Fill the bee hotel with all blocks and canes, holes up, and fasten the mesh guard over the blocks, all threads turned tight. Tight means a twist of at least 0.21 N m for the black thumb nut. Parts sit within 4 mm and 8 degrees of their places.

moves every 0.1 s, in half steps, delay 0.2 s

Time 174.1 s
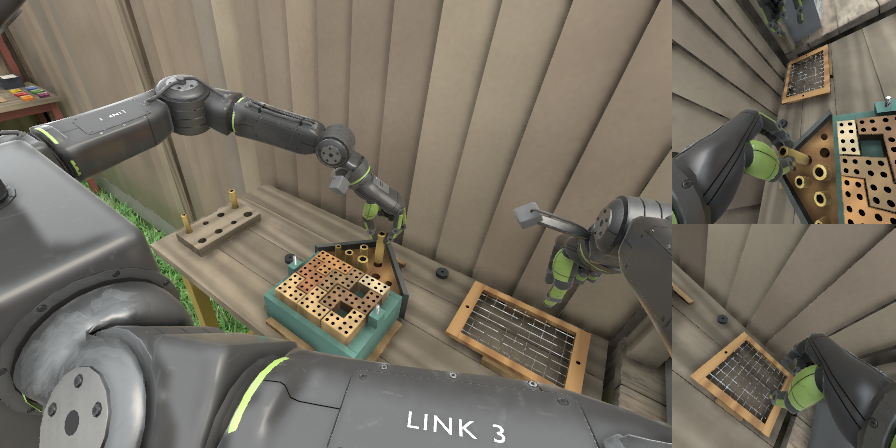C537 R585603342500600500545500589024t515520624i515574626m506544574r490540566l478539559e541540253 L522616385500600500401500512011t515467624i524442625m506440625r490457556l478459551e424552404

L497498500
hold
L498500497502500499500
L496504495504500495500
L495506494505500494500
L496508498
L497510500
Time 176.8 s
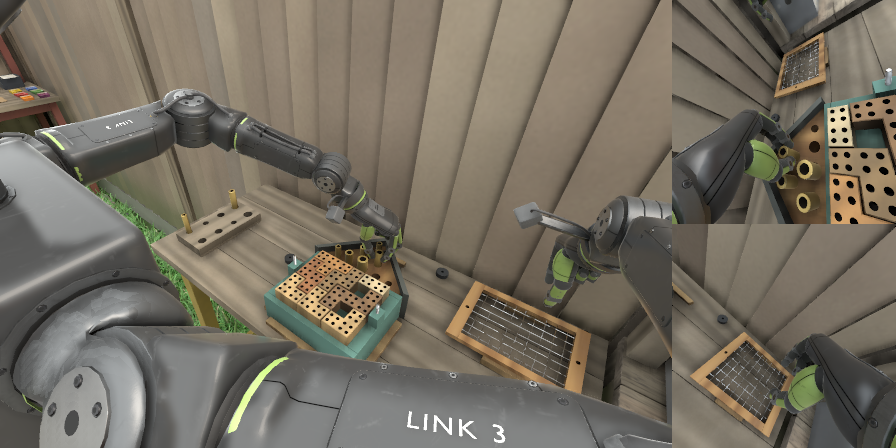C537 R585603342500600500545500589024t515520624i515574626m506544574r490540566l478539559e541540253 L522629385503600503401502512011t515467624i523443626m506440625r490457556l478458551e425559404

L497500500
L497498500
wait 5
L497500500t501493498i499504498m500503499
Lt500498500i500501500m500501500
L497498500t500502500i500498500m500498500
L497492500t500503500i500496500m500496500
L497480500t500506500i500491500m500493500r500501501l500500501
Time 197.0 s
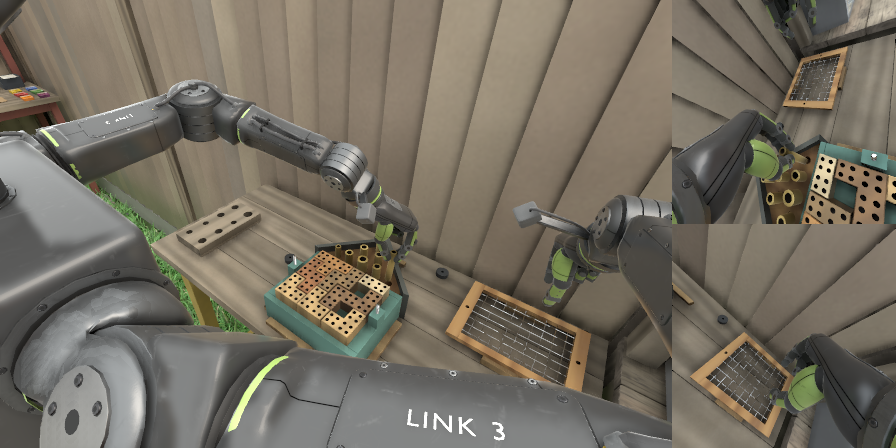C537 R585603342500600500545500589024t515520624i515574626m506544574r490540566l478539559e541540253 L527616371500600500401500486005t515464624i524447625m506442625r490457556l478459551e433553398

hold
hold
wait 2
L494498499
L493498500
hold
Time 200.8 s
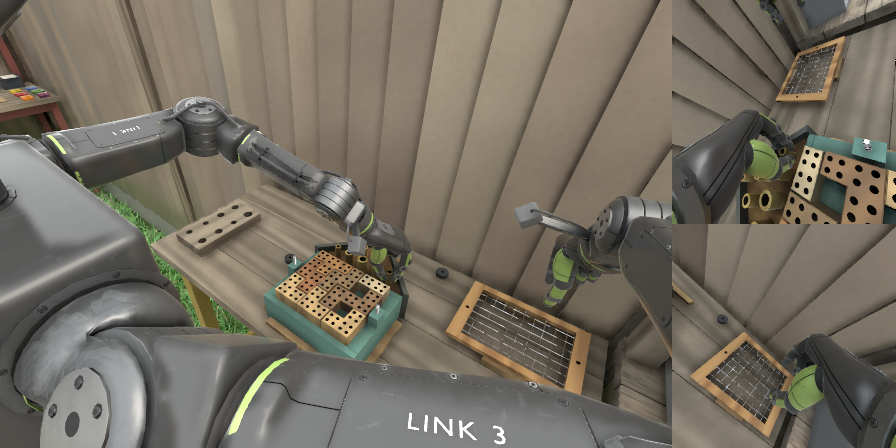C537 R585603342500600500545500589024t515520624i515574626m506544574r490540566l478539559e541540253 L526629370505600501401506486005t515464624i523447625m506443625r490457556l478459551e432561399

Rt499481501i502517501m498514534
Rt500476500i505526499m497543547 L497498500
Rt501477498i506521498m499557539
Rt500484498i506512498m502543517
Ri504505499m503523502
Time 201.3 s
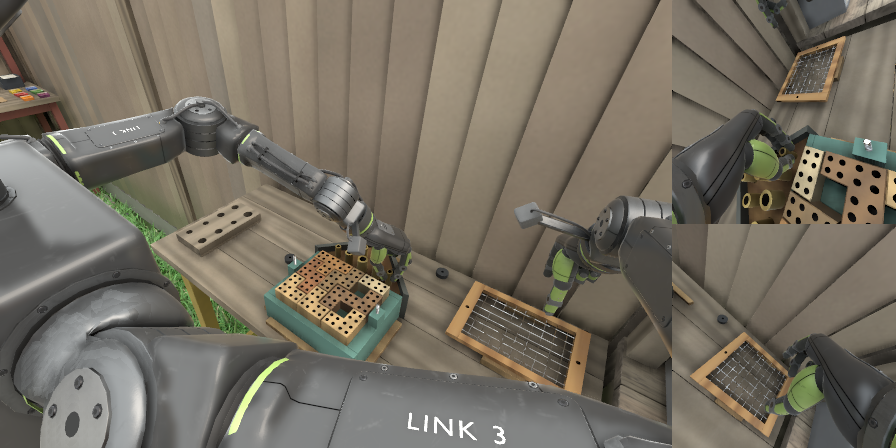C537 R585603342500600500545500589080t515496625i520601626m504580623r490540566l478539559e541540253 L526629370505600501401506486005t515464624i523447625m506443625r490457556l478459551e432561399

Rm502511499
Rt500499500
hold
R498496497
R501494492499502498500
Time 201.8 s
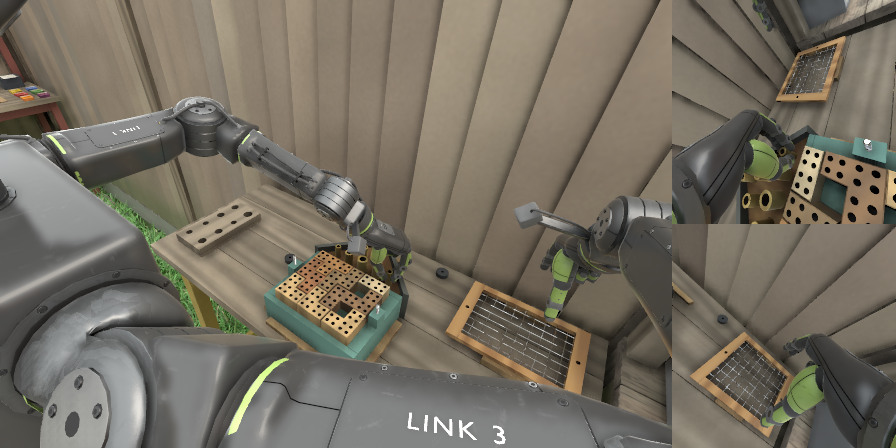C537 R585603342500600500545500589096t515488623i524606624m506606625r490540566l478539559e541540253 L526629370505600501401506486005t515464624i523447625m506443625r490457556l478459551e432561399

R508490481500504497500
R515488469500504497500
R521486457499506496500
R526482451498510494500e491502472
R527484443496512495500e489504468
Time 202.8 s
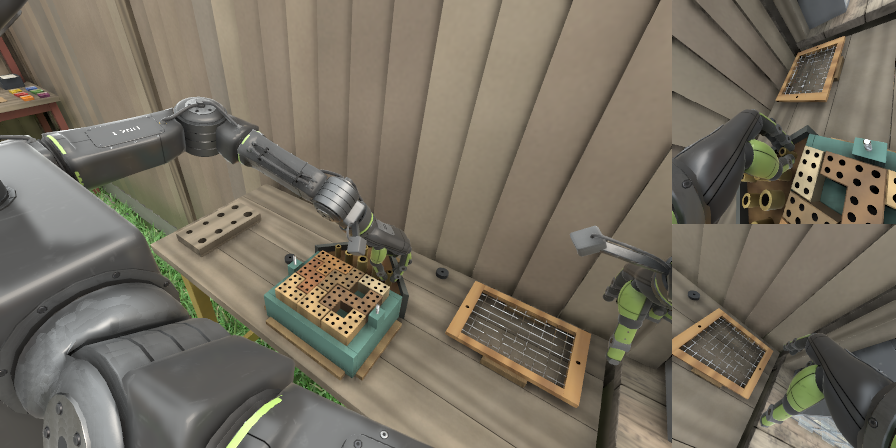C537 R598598317506600498558498581096t515488623i524606624m506606625r490540566l478539559e537547236 L526630370505600501401506486005t515464624i523447625m506443625r490457556l478459551e432561399

R508518444500510503500e489550471
R501526457501508504500e490552477
R494532472501506504500
R488536487502502506500e495562496 Lt500490497i499504499e504502499
R484534505502500506500e498572507
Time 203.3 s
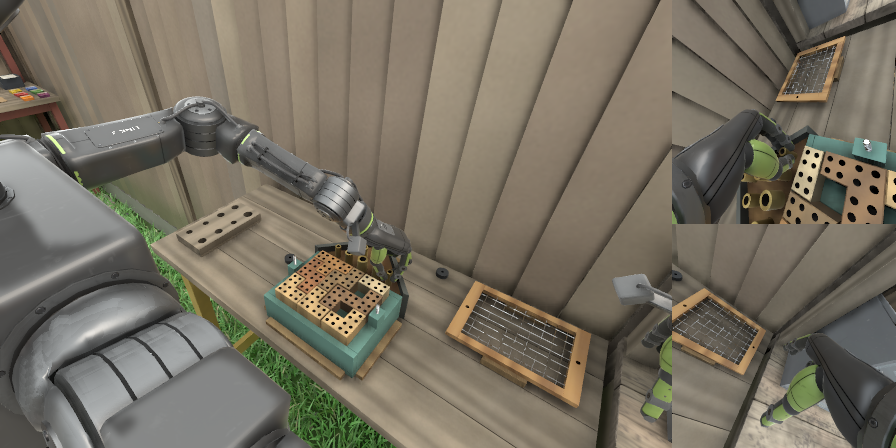C537 R601605303502600499565499576096t515488623i524606624m506606625r490540566l478539559e533562229 L526629370505600501401506486005t515464624i523447625m506443625r490457556l478459551e432561399

R481534522502498506500e503570520
R477530537500494507500e505562531
R474524549501490504500e510558540
R474514562502488503500e510554547
R473508567501488502500e512546553
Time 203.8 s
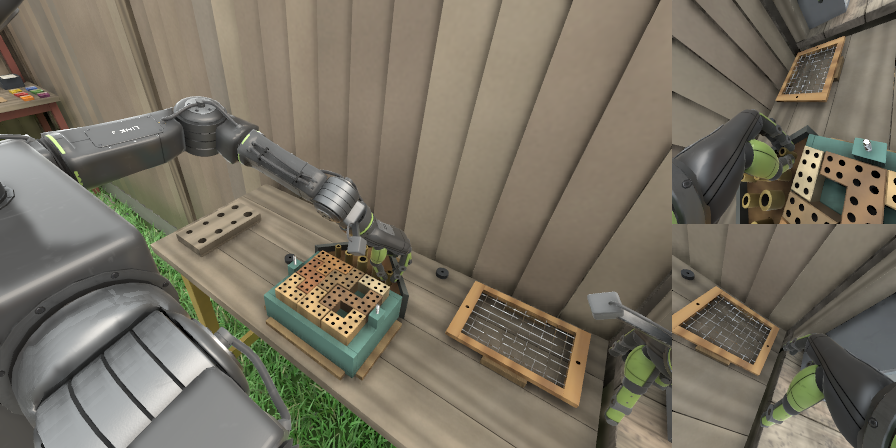C537 R596614310497600500563502578096t515488623i524606624m506606625r490540566l478539559e534580235 L526630370505600501401506486005t515464624i523447626m506443625r490457556l478459551e432561399

R474498569500488500500e512538556
R471492569502488499500
R473488567500488497500
R475482561499488496500
R478480554500488497500
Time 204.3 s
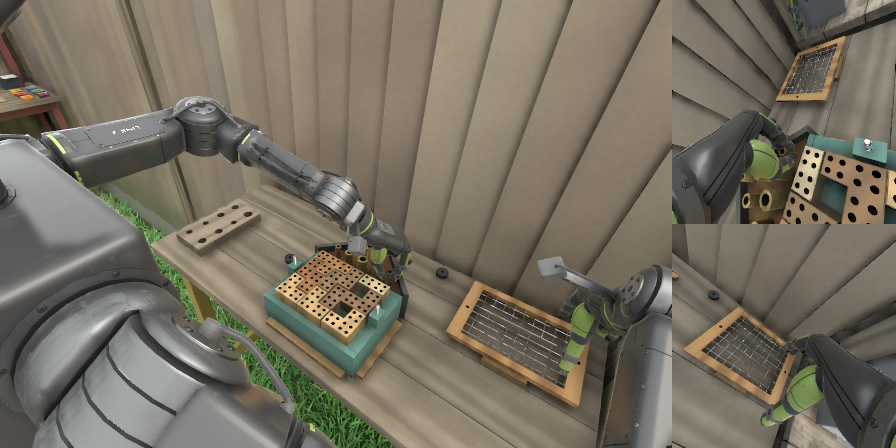C537 R590615329496600500553502585096t515488623i524606624m506606625r490540566l478539559e538589249 L526630370505600501401506486005t515464624i523447626m506442625r490457556l478459551e432561399

R480480547500490497500
R483484538501492494500
R486486525
R491490514500498497500
R495494506500498500500
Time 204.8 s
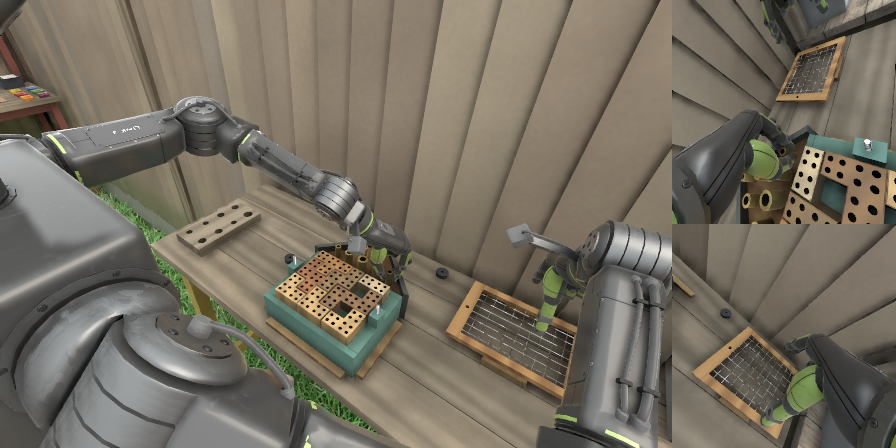C537 R586611341500600500546500589096t515488623i524606624m506606625r490540566l478539559e540591259 L526630370505600501401506486005t515464624i523447626m506442625r490457556l478459551e432561399

R496496501
hold
hold
hold
hold
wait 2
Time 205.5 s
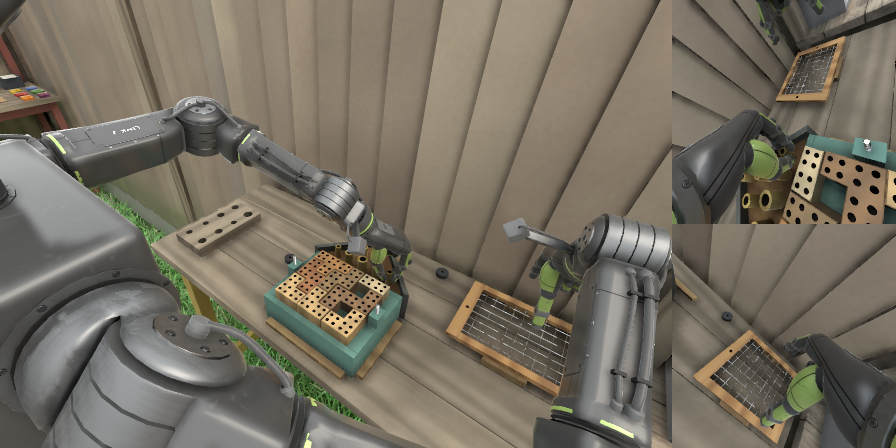C537 R585610342500600500545500589096t515488623i524606624m506606625r490540566l478539559e540591260 L526630370505600501401506486005t515464624i523447626m506442625r490457556l478459551e432561399

L497498500t500492498i499503499m500505498
Lt500497499i500501499m500502499
Lt500501500i500499500m500499500
L497492500t500503500i500497500m500497500
L497474500t500505500i500495500m500495500
L497458500t500509500i500485500m500491500r500502504l500500503
L496458498t500506500i500489500m500494500l500501503
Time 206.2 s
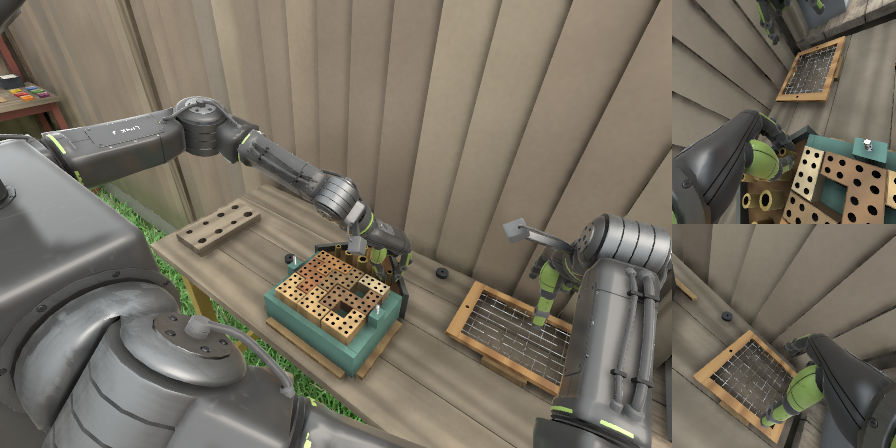C537 R586610342500600500545500589096t515488623i524606624m506606625r490540566l478539559e540591260 L526629370505600501401505486010t515467624i523445626m506440625r490457556l478459551e432560399

L496466498t500503500i500493500r500502507l501502506
L497478500r500500504l500501503
Lr500500504l500500503
Ll500500502
Lr500500502
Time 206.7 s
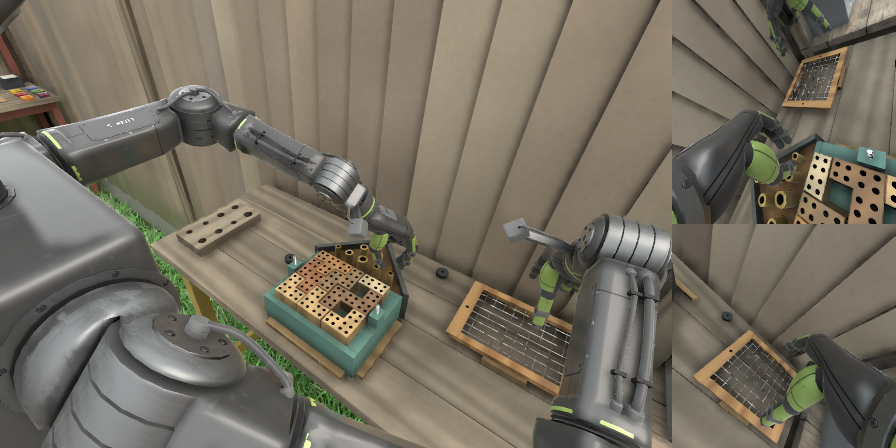C537 R585610341500600500545500589096t515488623i524606624m506606625r490540566l478539559e540591260 L526620370505600502401506486025t515473624i523433625m506433625r490459562l478460556e431556399

Lr500500502
Ll501500501
Lr500501501
Lr500501501 B500498500
Ll500501501 B500489500
B499476500
B499465500
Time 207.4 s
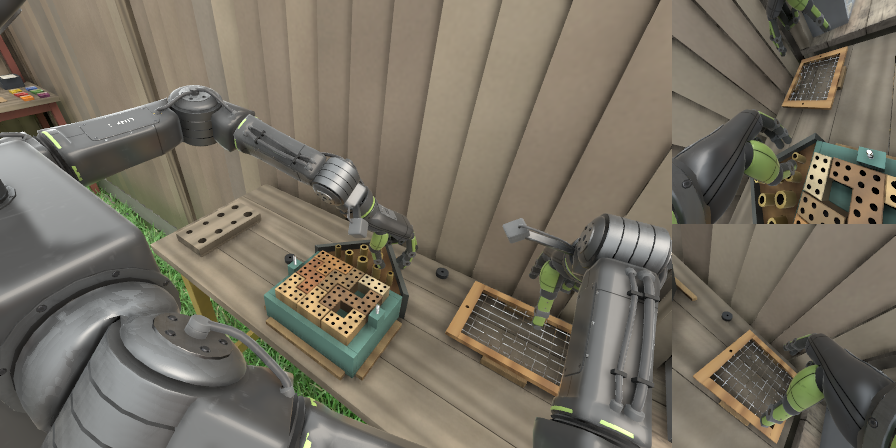C537 R586610341500600500545500589096t515488623i524606624m506606625r490540566l478539559e541591259 L527620370506600501401506486025t515473624i523433625m506433625r490460566l479460559e433556398

B499460500
B499460499
B499466499
B499477500
hold
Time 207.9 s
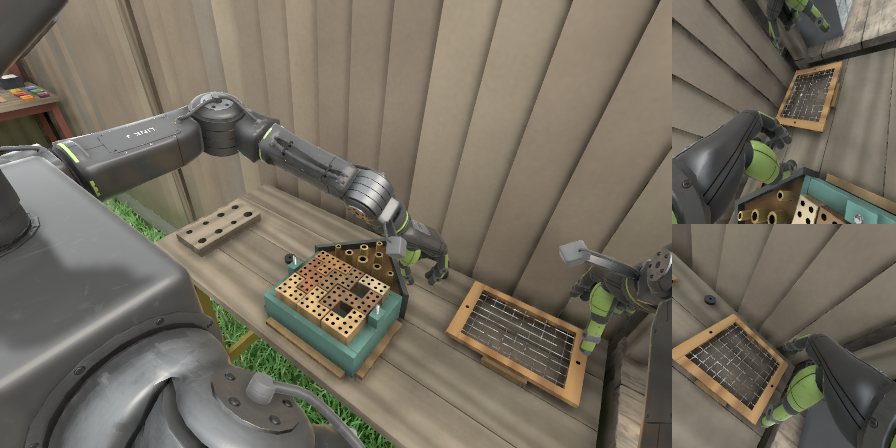C537 R604611326499600500546500589096t515488623i524606624m506606625r490540566l478539559e557591246 L545621355505600502401505486025t515473624i523433625m506433625r490460566l478461560e449556385

hold
hold
hold
hold
hold
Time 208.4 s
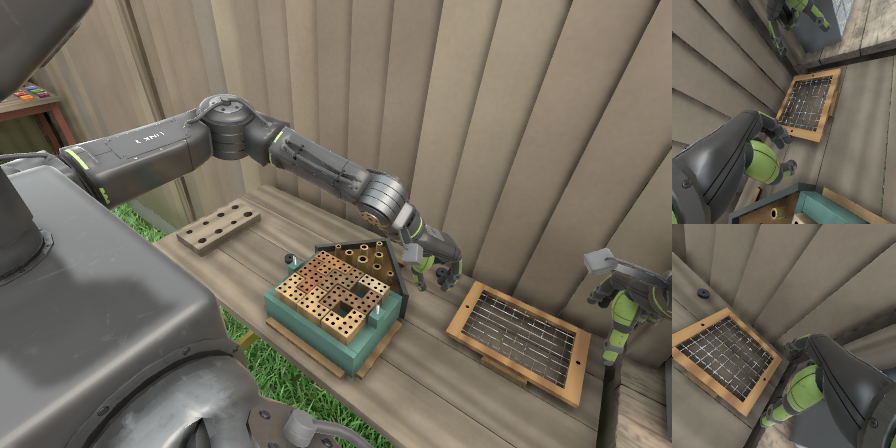C537 R603609328500600500545500589096t515488623i524606624m506606625r490540566l478539559e558591245 L544620356506600501401506486025t515473624i523433625m506433625r490460566l478461560e450556385

hold
R494496502
hold
hold
hold
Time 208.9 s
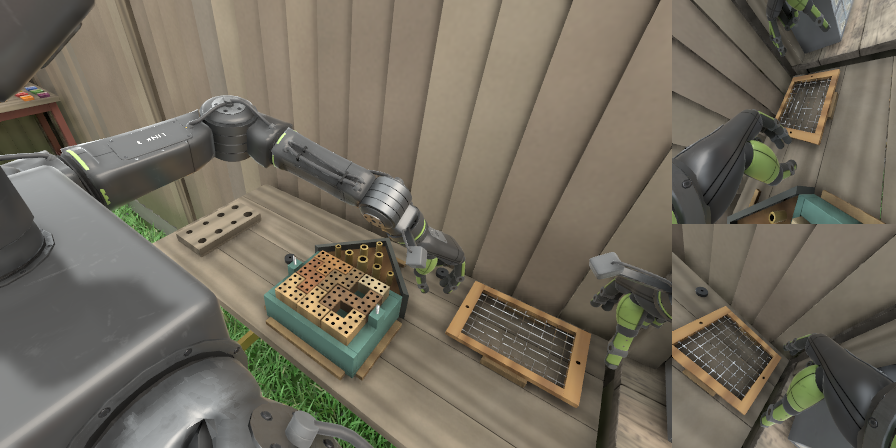C537 R604610326500600500545500589096t515488623i524606624m506606625r490540566l478539559e558591245 L545621355505600501401506486025t515473624i523433625m506433625r490460566l478461560e450556384

hold
hold
hold
hold
hold
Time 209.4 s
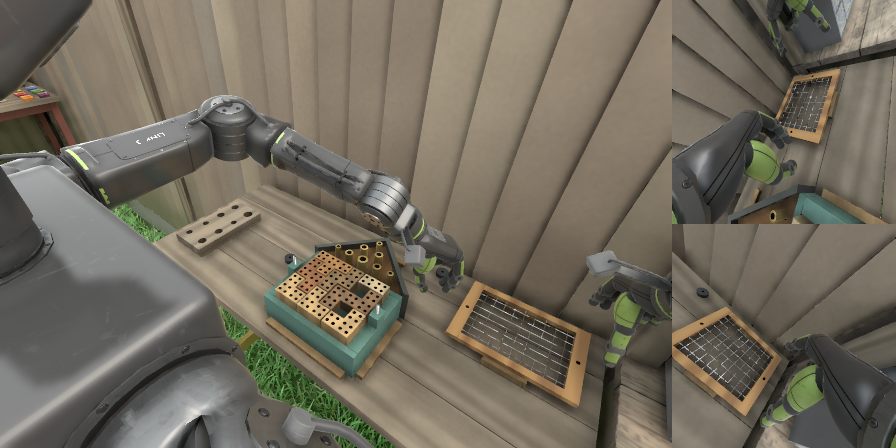C537 R604610326500600500545500589096t515488623i524606624m506606625r490540566l478539559e558591245 L545621355505600502401505486025t515473624i523433625m506433625r490460566l478461560e450556384

hold
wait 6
R484508512500488500500t500506501i500496501m500496500 L477494512
R468522527502472499500t500509501i500493501m500489500 L453488530
R449538545502448499500t500509501i500493501m500494500 L425482551
R436548558503428500500i500495500m500494500 L407480562e417480549
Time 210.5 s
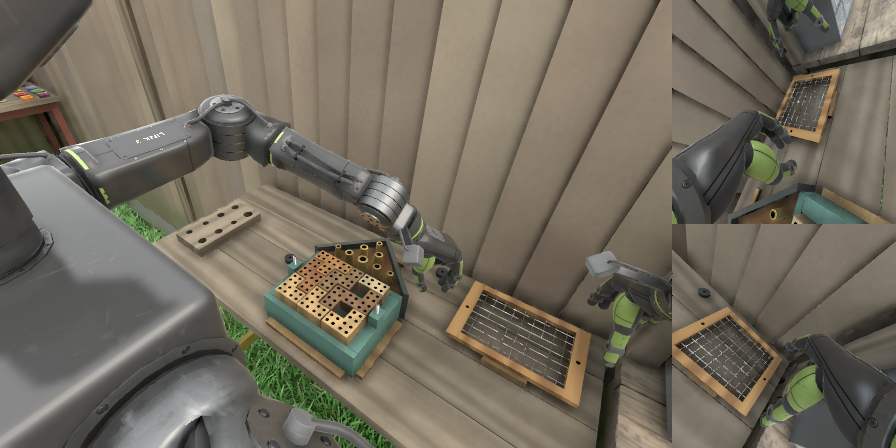C537 R601613329500600500536500593094t515493624i523601625m506602625r490540566l478539559e558592246 L541620358505600502401506486025t515473624i523433625m506433625r490460566l478461560e446555388

R434550559503418500500i501500500m500499500 L400478567500500503500e405474546
R436548555504416499500t500507501i500498500m500495500r500500499l501500499 L399478568e401478538
R438546554506416501500t500501500i500501500m500499500r501500500l501500500 L400478567e392480533
R439546553504416502500t500505500i500497500m500497500r500500499 L399478565500500503500
R439546555503422500500t500497500m500500501r500500501 L399480565
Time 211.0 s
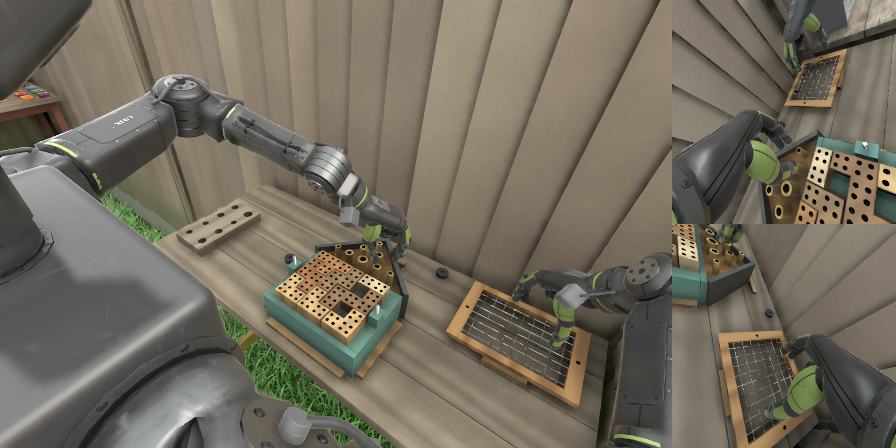C537 R587626344499600502470498595080t515501625i524597626m506595625r490540566l479539559e556597263 L517615374505600502401505486025t515473624i523433625m506433625r490460566l478461560e418549400

R441544554503432500500i500498500 L400478567
R456532538503454500500m500501500 L399478568500500503500e392492498
R474516519502476499500 L397478566498500504500e393494490
R489504506 L402478563e401504484
R496500498500498500500 L402478563e406508478
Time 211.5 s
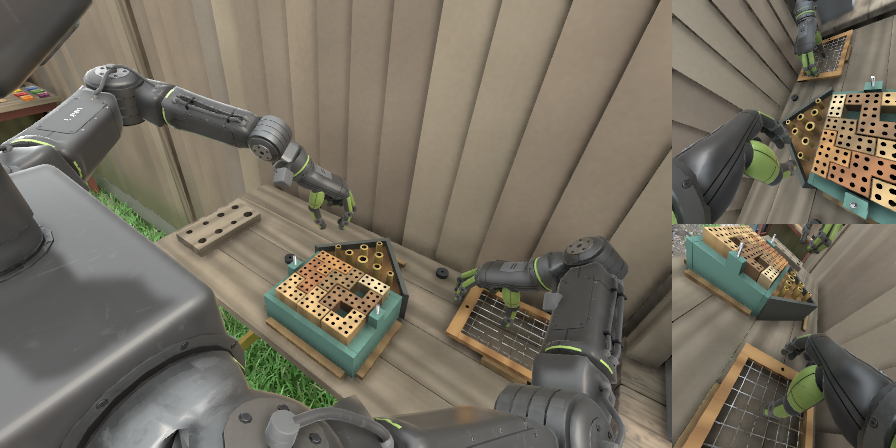C537 R573637357496600503422495562082t515499625i524595626m506595626r490540567l479539559e552596284 L490609394503600501401503485025t515473624i523433625m506433625r490460566l478461560e387547401

L402478566500502503500
L400480567
L401478568
L402480566500500503500
R499498498 L407484562
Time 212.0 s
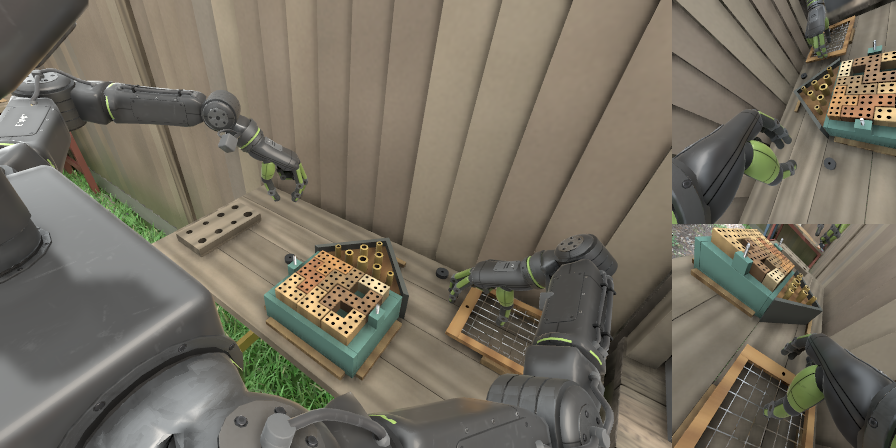C537 R572638357496600503421495561082t515498625i524595626m506595625r490540567l479539559e552596285 L463604412502600500401502486025t515473624i523433625m506433625r490460566l478461560e361552394

L418490554
L448502534
L478512514
L494510502
L500502497501500502500
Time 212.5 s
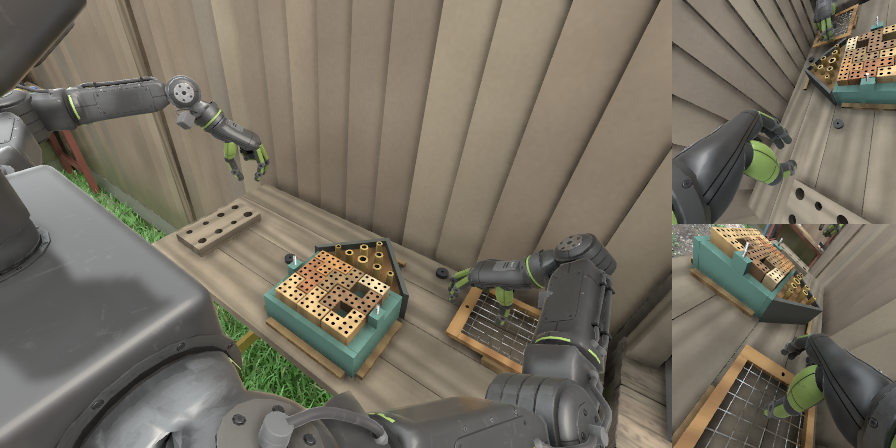C537 R572638358496600503421495561082t515498625i524595626m506595625r490540567l479539559e552596285 L443602426501600499401501486025t515473624i523433625m506433625r490460566l478461560e352556388

hold
hold
hold
hold
hold
R504500495 L505498496e504490502
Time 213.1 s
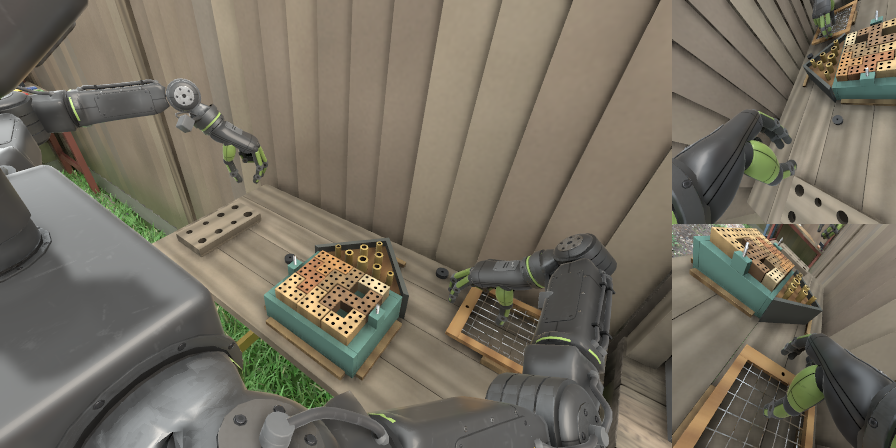C537 R572638358496600503421495561082t515498625i524595626m506595625r490540567l479539559e552596285 L442603426500600500401500486025t515473624i523433625m506433625r490460566l478461560e352556388

hold
hold
hold
hold
R496498498
R497496500
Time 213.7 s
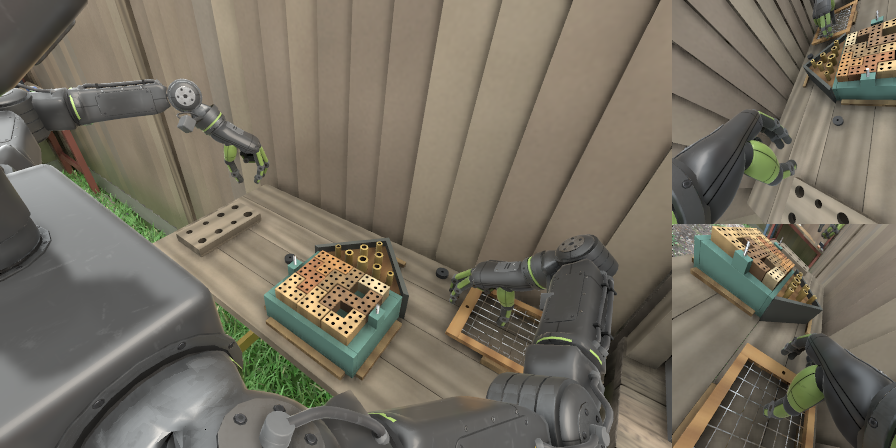C537 R573638357496600503421495561082t515498625i524595626m506595625r490540567l479539559e552596285 L443603426500600500401500486025t515473624i523433625m506433625r490460566l478461560e352554388

R497496500
hold
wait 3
R498500497
hold
hold
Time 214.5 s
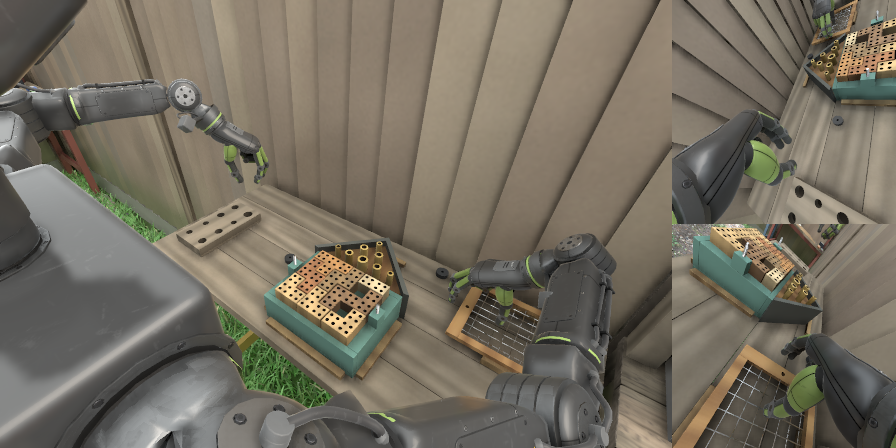C537 R572638358496600503421495561082t515498625i524595626m506595625r490540567l479539559e552596285 L443603426500600500401500486025t515473624i523433625m506433625r490460566l478461560e352554388

hold
R506506495
R512514493500498497500
R509518496
R503516498
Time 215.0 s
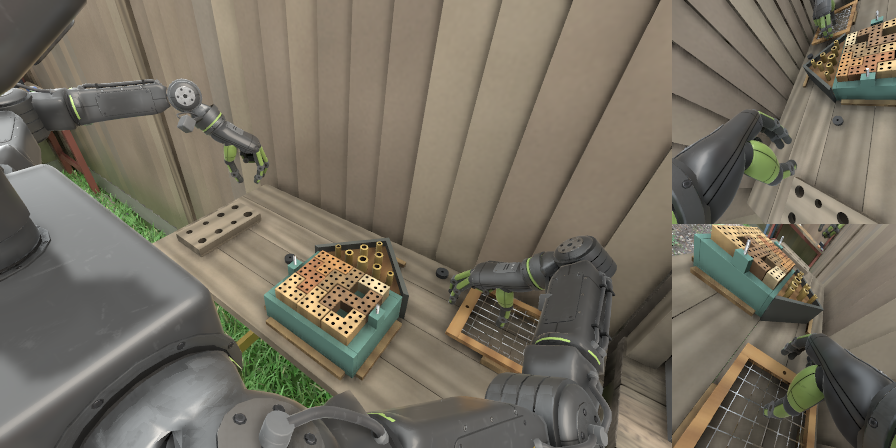C537 R573640357497600503420496560082t515498625i524595626m506595625r490540567l479539559e552596285 L443603426500600500401500486025t515473624i523433625m506433625r490460566l478461560e352554388

R499514498
R498512497
hold
hold
hold
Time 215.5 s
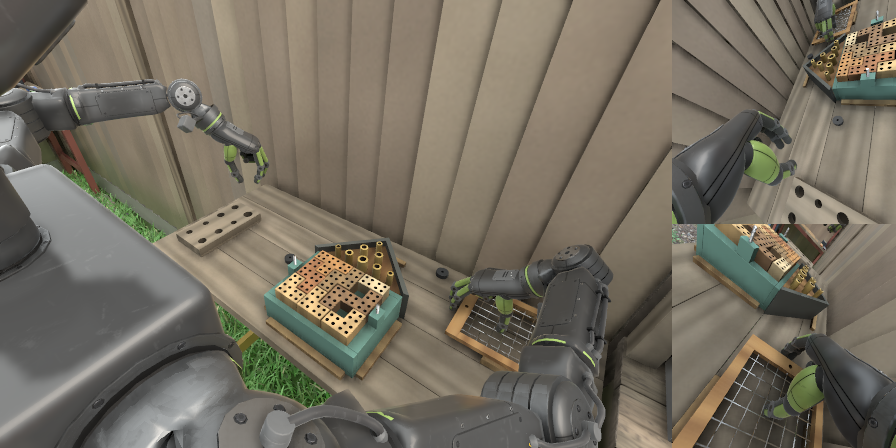C537 R574643357498600503420496560082t515498625i524595626m506595625r490540567l479539559e551597286 L443603426500600500401500486025t515473624i523433625m506433625r490460566l478461560e352554388

R499500498t500503500i500496500m500495500
hold
Ri500496500m500495500
R500498497t500498500i500501500m500499500
Rt500504500i500499500m500498500r500500499
Rt500511501i500496501m500495500r500500497l500500498
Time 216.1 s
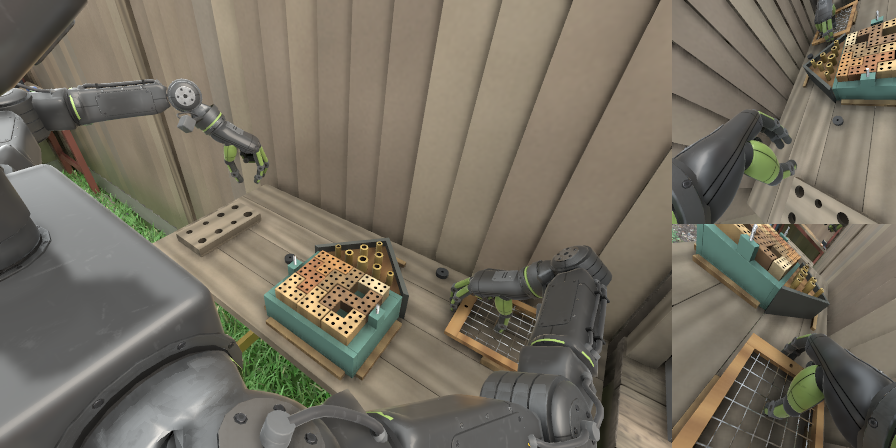C537 R574644357498600503420496560078t515499625i524592626m506591625r490540567l479539559e551597286 L443603426500600500401500486025t515473624i523433625m506433625r490460566l478461560e352554388

Rt501515501i499493501m500493500
Rm500492499r500500497l501500497
Ri499493500r500500497
Rt500513500i500493500r500500497l501501498
Rr500500497l500500498
Rr500500497l500500498
R499488498
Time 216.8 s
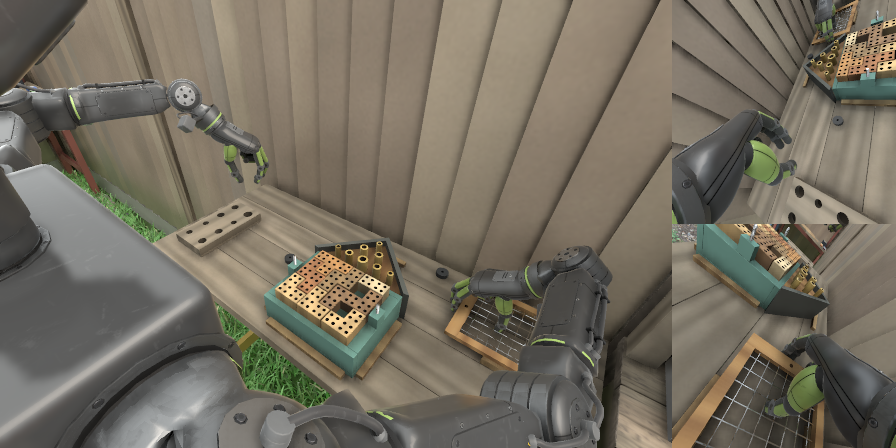C537 R574644357497600503420496560074t515501625i524590626m506590625r490540561l479540555e551597286 L443603426500600500401500486025t515473624i523433625m506433625r490460566l478461560e352554388

R498474497r500501497l500501498
R492450499
R478430501
R449422505r500501499l500501498
R422424509500502500500
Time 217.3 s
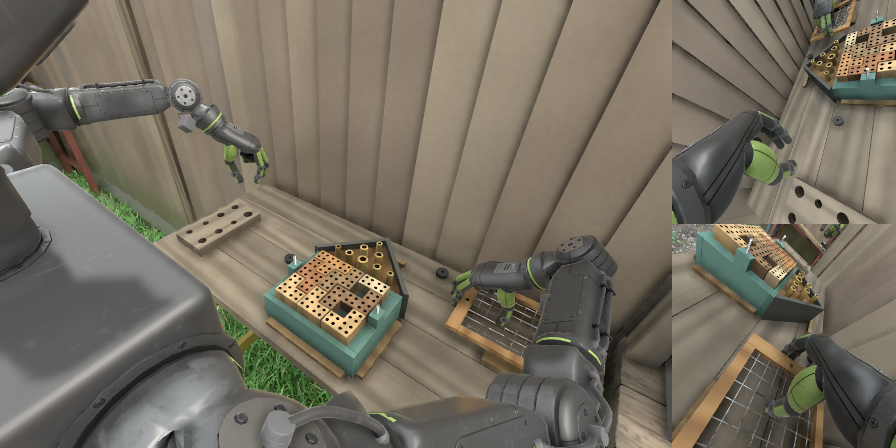C537 R571634358498600503420496560074t515501625i524590626m506590625r490541558l479541552e552596284 L443603426500600500401500486025t515473624i523433625m506433625r490460566l478461560e352554388

R401436511
R394448512m500493500r499501499
R388460514 L500498497
R384464514
R382468513
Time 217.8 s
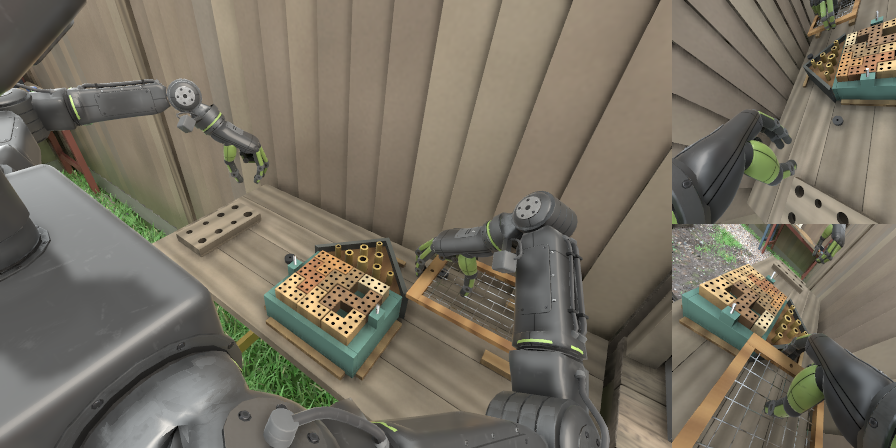C537 R545619361498600503421497561074t515501625i524590626m506590625r490542556l478541551e551600282 L443603426500600500401500486025t515473624i523433625m506433625r490460566l478461560e353554388

R384468512e483508528
R385468513
R385468513
R385470513
R384472512500500503500
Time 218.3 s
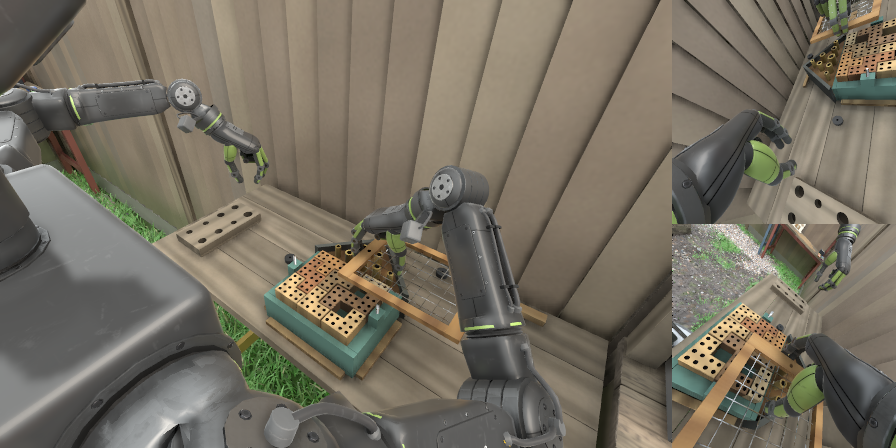C537 R513611366498600502420497561074t515501625i524590626m506590625r490542556l478541551e545603290 L443604426500600500401500486025t515473624i523433625m506433625r490460566l478461560e353554388

R384476512
R391488511e467494549
R416516508e482496526
R450542503e487512502
R477542500
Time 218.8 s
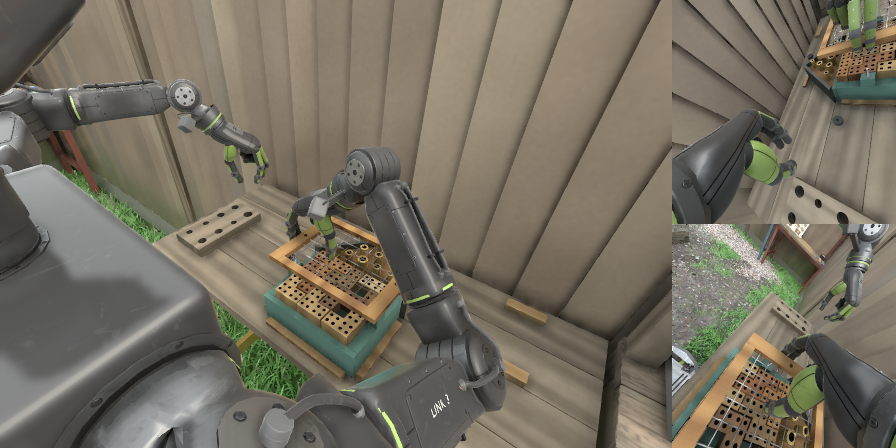C537 R483609370497600502421497561074t515502625i524590626m506590625r490542556l478541551e537602303 L443604426500600500401500486025t515473624i523433625m506433625r490460566l478461560e353554388

R495528496
R502512496
R500502497
hold
hold
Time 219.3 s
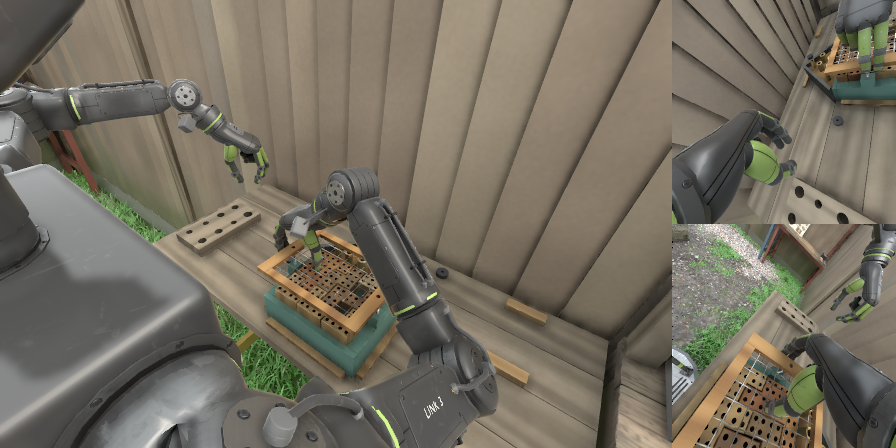C537 R480616370497600502421496561074t515502625i524590626m506590625r490542556l478541551e535606301 L443604426500600500401500486025t515473624i523433625m506433625r490460566l478461560e353554388

hold
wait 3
R502502496502498499500
R502506496504498495500
R502508496504500495500
R501508494503500498500
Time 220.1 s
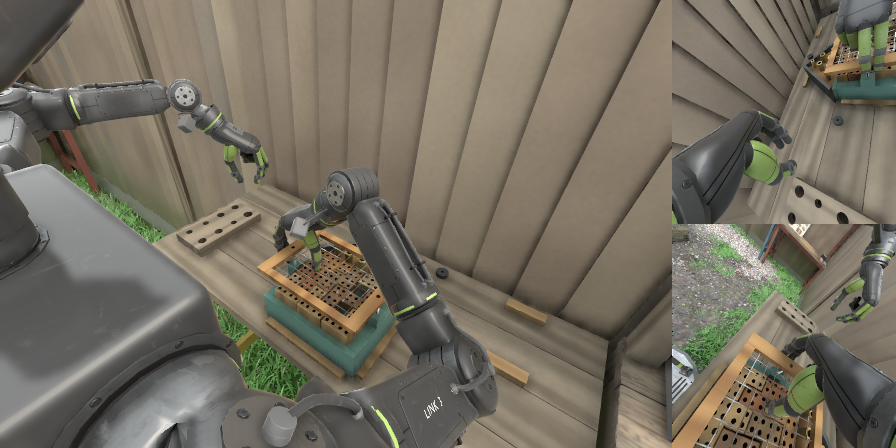C537 R480616370498600503420496560074t515502625i524590626m506590625r490542556l478541551e535606300 L443604426500600500401500486025t515473624i523433625m506433625r490460566l478461560e353554388

R501510494
R502510496
R502510499
R500508497
R500504497
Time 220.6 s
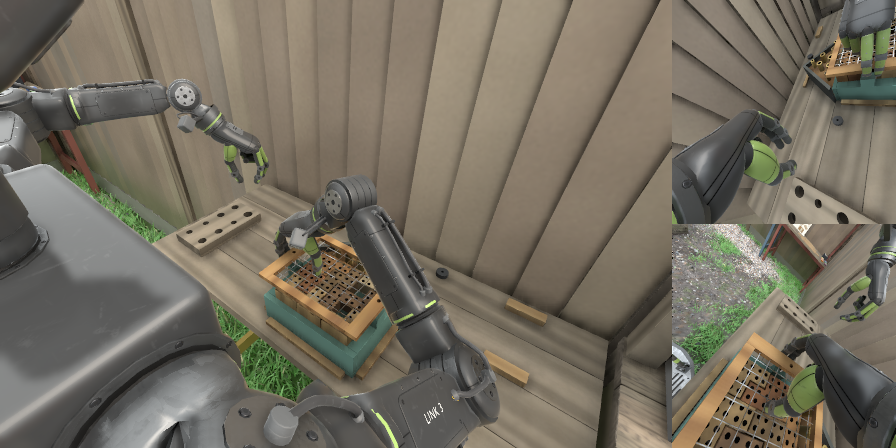C537 R481620370499600505420497560074t515502625i524590626m506590625r490542556l478541551e535608299 L443604426500600500401500486025t515473624i523433625m506433625r490460566l478461560e353554388

R500500497
hold
hold
R500506497
R500514497502500499500
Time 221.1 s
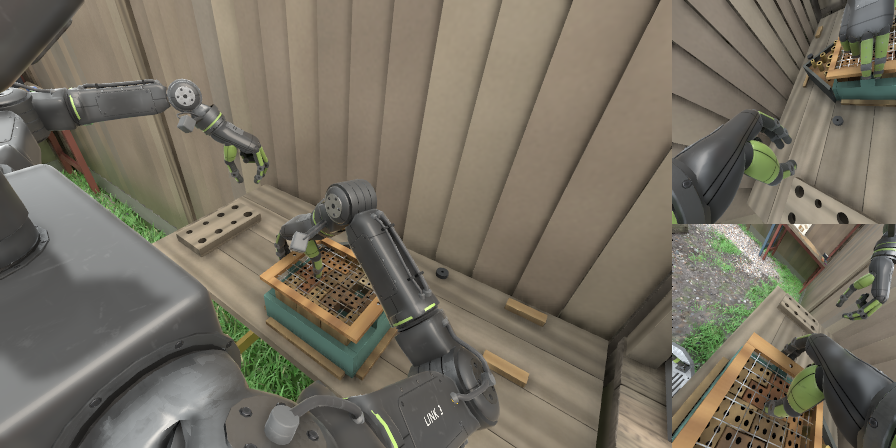C537 R481621370499600505420497560074t515502625i524590626m506590625r490542556l478541551e535608298 L443604426500600500401500486025t515473624i523433625m506433625r490460566l478461560e353554388

R500516497
R500512497
hold
hold
Rt500510501i500496500m500495500r500501500
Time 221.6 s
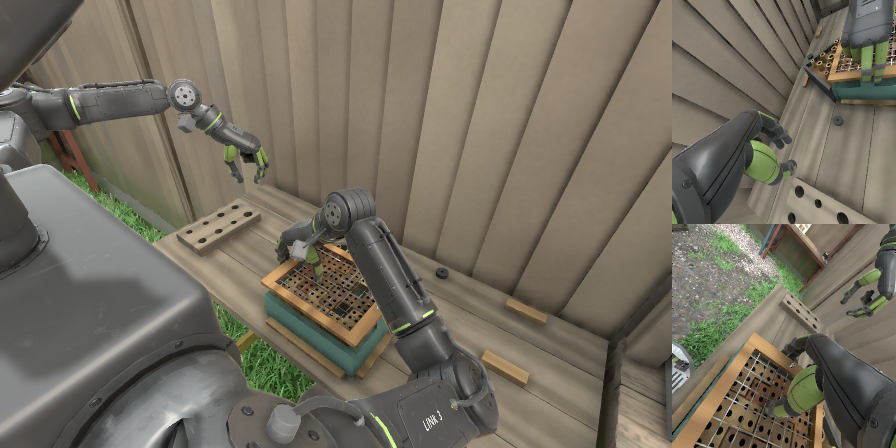C537 R481624370500600505420497560074t515501625i524590626m506590625r490542556l478541551e535610297 L443603426500600500401500486025t515473624i523433625m506433625r490460566l478461560e353554388

Rt500503500i500499500m500498500
Rt500499500i500501500m500501500r500499500
Rt500497500i500502500m500502500r500499500
R500496497t500498500
R500492497
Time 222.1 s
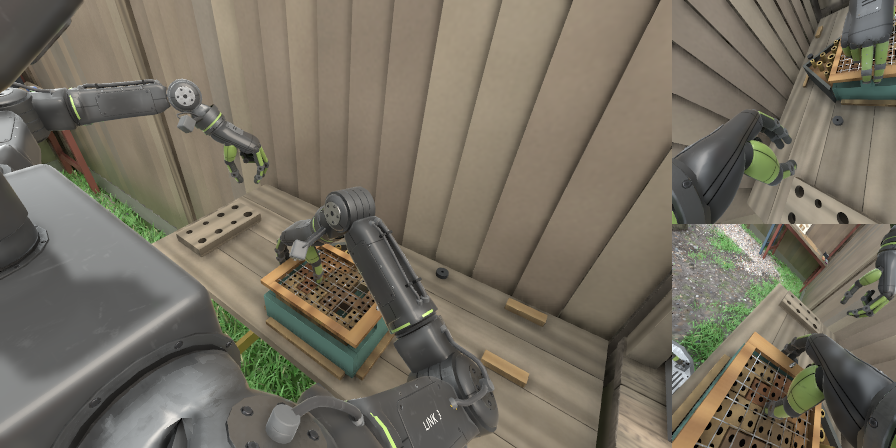C537 R481624370500600505420497560077t515500624i524592626m507592626r490542556l478541551e535609297 L443604426500600500401500486025t515473624i523433625m506433625r490460566l478461560e353554388

R499474498
R499456498
R500452497t500501500i500501500m500503500r500500503l500500502
R500460497i500502500r500499504l500499503
R500474497l501498506
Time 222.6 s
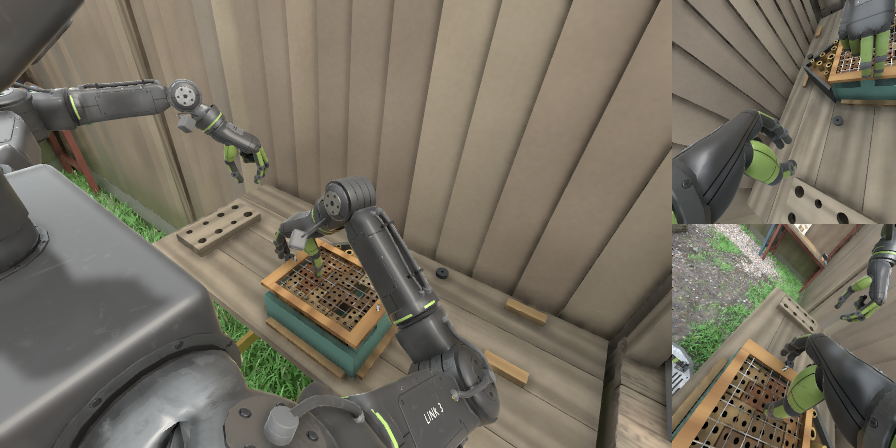C537 R480617370500600505420497560079t515499625i524593626m507593626r490542557l478541551e536606300 L443604426500600500401500486025t515473624i523433625m506433625r490460566l478461560e353554388

Rt500499500r500499506l500499503
Rt500499500
Rr500500504l500500502
Rr500500502
hold
